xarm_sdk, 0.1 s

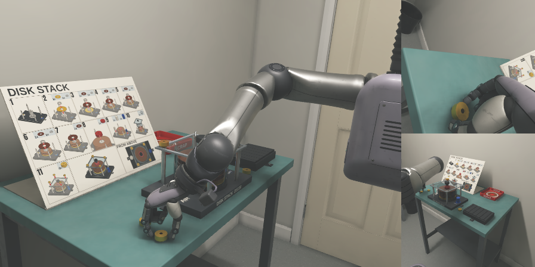R 402 284 15, 0 0 -100, 89 46 0, 19, tips 13 18 104, 13 61 106, 5 36 62, -8 34 56. Base. Camera 33 727 388, 52 -81 -27, -83 -55 5
arm.set_servo_cartesian([402.0, 283.6, 15.2, 180.0, -0.1, 117.6])
arm.set_gripper_position(196)
arm.move_thumb(12.5, 17.6, 104.4)
arm.move_index(12.6, 61.1, 105.6)
arm.move_middle(5.2, 36.5, 62.1)
arm.move_ring(-8.2, 33.7, 55.5)
base.move(0.0, 0.0, 0.0)

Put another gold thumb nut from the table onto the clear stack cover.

arm.set_servo_cartesian([402.1, 283.6, 15.3, 180.0, -0.1, 117.6])
arm.set_gripper_position(113)
arm.move_thumb(12.5, 22.5, 104.4)
arm.move_index(12.6, 55.2, 105.5)
arm.move_middle(5.2, 36.3, 62.1)
arm.move_ring(-8.2, 33.7, 55.6)
base.move(0.0, -0.1, 0.0)
